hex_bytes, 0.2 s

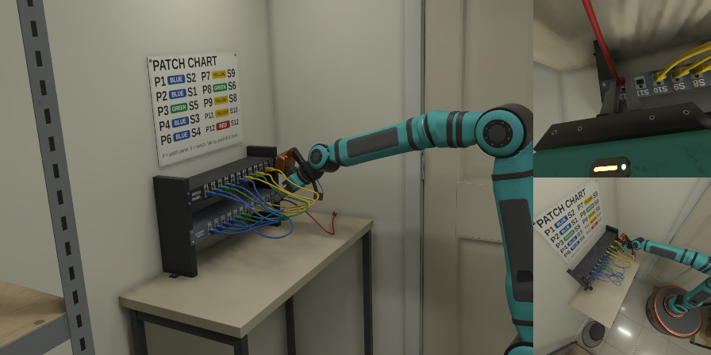R 15 480 1744, -66 63 41, -52 1 -86, 13. Camera 599, -1 23 97, 100 6 0

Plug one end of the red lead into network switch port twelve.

7FF800801800800800FFF
